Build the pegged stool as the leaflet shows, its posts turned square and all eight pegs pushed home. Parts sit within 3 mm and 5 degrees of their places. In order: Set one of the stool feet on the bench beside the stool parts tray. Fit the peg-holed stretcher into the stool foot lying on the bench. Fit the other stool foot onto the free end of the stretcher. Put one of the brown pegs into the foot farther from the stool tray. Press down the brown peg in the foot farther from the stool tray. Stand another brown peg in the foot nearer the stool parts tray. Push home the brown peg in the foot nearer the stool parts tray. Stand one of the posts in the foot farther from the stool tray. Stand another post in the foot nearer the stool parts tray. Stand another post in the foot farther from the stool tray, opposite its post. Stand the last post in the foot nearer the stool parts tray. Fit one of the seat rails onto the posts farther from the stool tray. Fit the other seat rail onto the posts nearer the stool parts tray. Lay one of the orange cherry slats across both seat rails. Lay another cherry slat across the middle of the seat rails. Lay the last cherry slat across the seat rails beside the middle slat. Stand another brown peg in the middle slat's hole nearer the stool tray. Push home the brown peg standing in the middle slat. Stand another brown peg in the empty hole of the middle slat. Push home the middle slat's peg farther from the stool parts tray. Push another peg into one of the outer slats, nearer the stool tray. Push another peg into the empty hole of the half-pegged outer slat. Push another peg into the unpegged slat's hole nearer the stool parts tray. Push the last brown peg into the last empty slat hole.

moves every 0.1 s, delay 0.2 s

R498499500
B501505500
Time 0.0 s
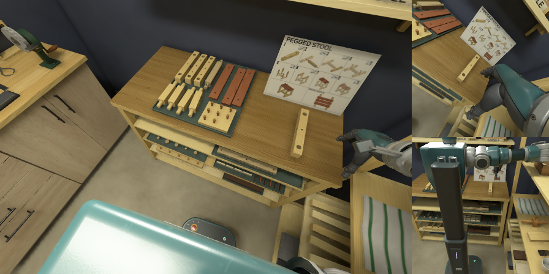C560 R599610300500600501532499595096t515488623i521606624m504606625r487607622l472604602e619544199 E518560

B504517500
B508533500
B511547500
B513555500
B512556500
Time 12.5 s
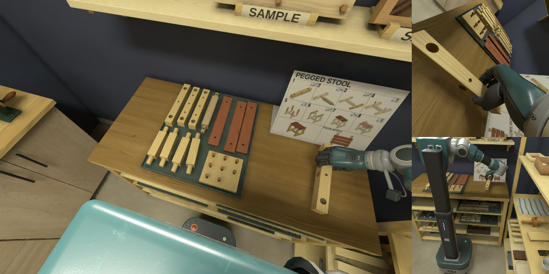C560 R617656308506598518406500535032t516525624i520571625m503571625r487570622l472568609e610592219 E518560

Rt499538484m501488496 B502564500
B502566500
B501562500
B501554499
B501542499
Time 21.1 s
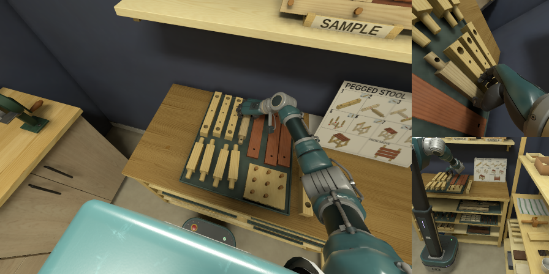C560 R549664375510594533405499530035t516524623i521573625m504574625r487575622l472577609e575608274 E518560

R499508499t499494501
R499508499t499491501m500502500
R499507499t500494501i500502500m500502500r500501500l501501500
R498504500i500502500m500503500r500502500l501502500
Rt500498500
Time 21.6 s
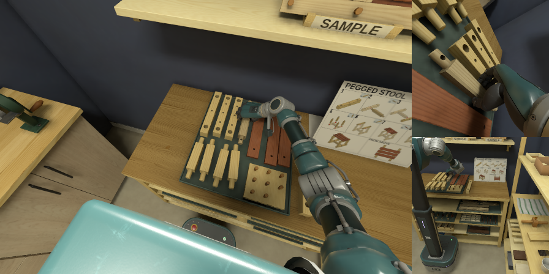C560 R549668375510594534405499530040t515519624i521574626m504573625r487575622l472577609e574609274 E518560

Rm500504501l500501500
hold
R498501499i500501500m500504501
R499501499t500501500i500500499r500499500l500499500
R499503499i500499500
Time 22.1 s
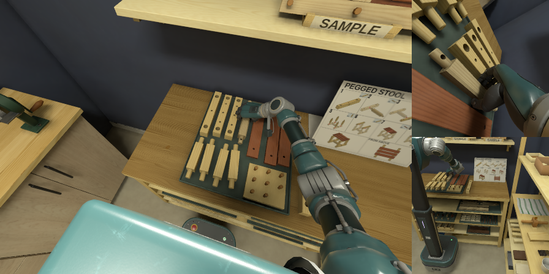C560 R549669376509594534405498530044t515517624i521576626m504575625r487577622l473579609e573609274 E518560

R499506498m501502500
Rt500505500i500496500m500496500r500494500l500496500
Rt500505500i500495500
Rt500505500i500494500r500494500l500496500
Rt500505500i500498500m501496500r500494500l500496500
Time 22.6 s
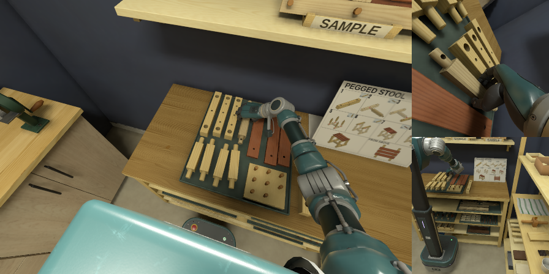C560 R550669376509593535405497530040t515520624i521574625m503575625r487573622l473576609e573609274 E518560

Rt501507499i500496499m501500500r500497500l500495500
Rt502522494i500489497m501497499
Rt504535487i500482495m500493498r500498499
Rt504538485i500480494m500491497r501496499
Rt504538485i499478494m500489497r501493498l500499500
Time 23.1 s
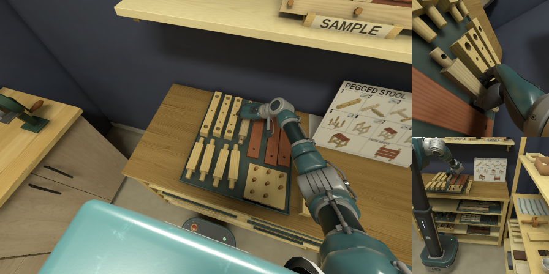C560 R550670375509594534405498531033t515523624i521571625m504572625r487568622l472570609e573609274 E518560

Rl500498500
hold
R498502499t505538484
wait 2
R498492499
R498482499
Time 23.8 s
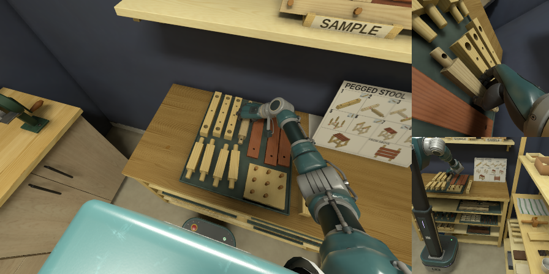C560 R550670375510594534405499530032t515524624i520570626m504571625r487567622l472568610e573609274 E518560

R500469498
R503464494500502500500t501534487i500478493r500496499e519492494
R515469484500508500500t499528490i500481494m501492497
R527479473499514501500t500531489i500479494m501491497
R537488464499518501500t500535486i500477493m501490497r501495499
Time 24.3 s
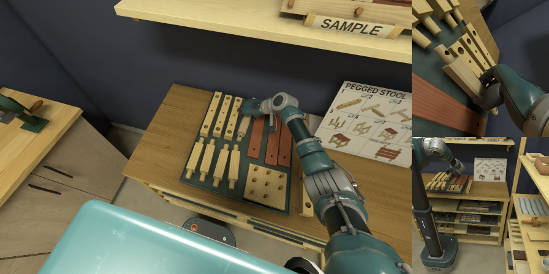C560 R550660374510594534405499531032t518525624i520572626m504571625r488566621l472568610e578608272 E518560

R539492462499519501500t501537485m500489497
R539495461499520501500
R539495462499520501500t501537485m500489496
R540495462499520501500t500537485r500494498
R540495462500519501500
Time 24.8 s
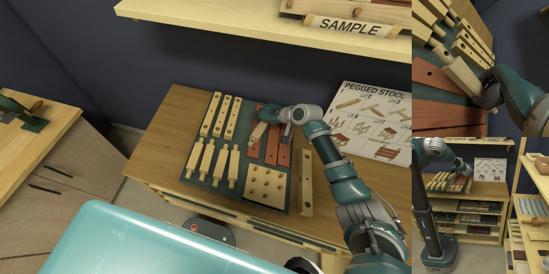C560 R568654358518594528418498557032t517525624i521571626m504571625r488567622l472568610e592609252 E518560

R540496462499520500500
R540496462499520500500
R540498462499520500500
R540499461499519500500
R540500461499519500500
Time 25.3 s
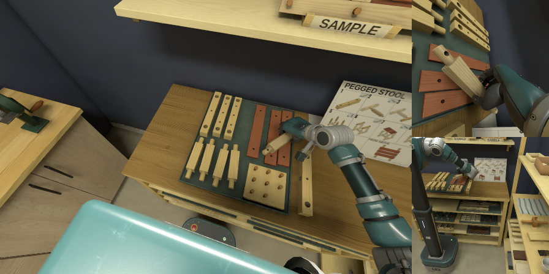C560 R589653339525595520443498582032t517525624i521571626m504571625r487566622l472568610e602607229 E518560

R540500462499520500500
R540501462500520499500e504488465
R540502462500520499500e501489467
R540504461499520499500
R540505462499520499500
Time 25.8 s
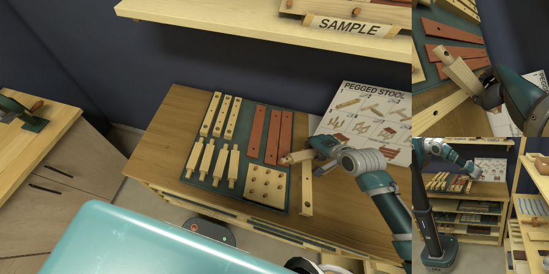C560 R610653320529595509474499596032t516525624i521571626m504571625r487566622l472568610e606600210 E518560

R539507462499519498500
R540508462499519498500t499536485
R539509462499519498500
R537511464499519498500
R528519472499515498500
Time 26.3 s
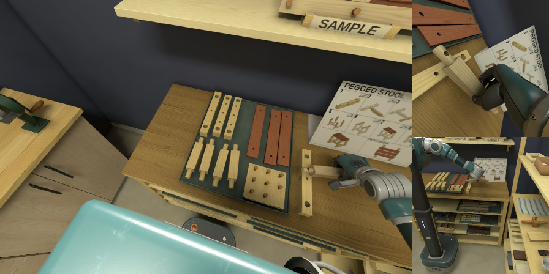C560 R630657300532595498507500600032t516525624i521571626m504571625r487567622l472568610e605595196 E518560

R519526480499511498500
R508528490
R502523496500502499500
R498513500
hold
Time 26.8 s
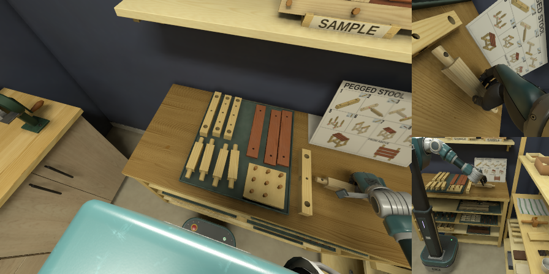C560 R644667287532594489530500595032t515525624i521571626m504571625r487567622l472568610e600600192 E518560

hold
hold
R499499499
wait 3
R499500500501499499500
R499502500501497498500
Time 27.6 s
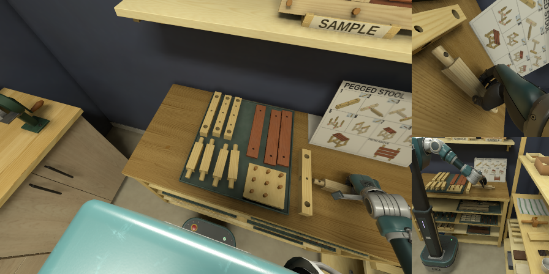C560 R644671287533594489531500595032t515525624i521571626m504571625r487567622l472568610e598602193 E518560

R498504500501497498500
R497503500501497498500
R494502501501498499500
R492501501
R493501501
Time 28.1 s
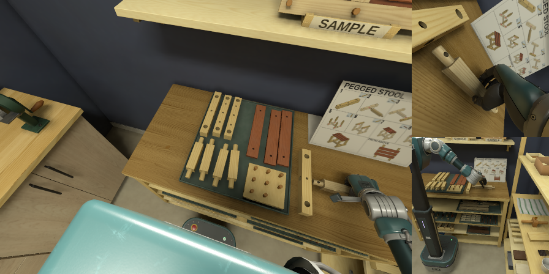C560 R644672288536593492527498596032t515524624i521571626m504571625r487567622l472568610e598603192 E518560

hold
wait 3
R496501500
R494501501
R492501502t501536486m501488496r501494498
R492501502
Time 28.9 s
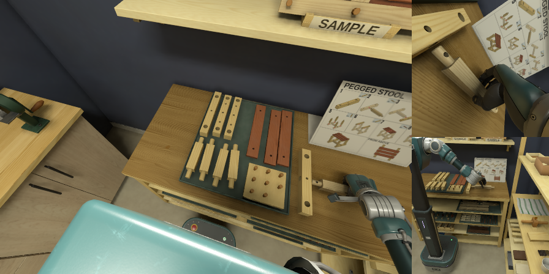C560 R642672288536593493526497596032t515524624i521571626m504571625r487567622l472568610e597603192 E518560

R491501502
R490501502
hold
hold
hold
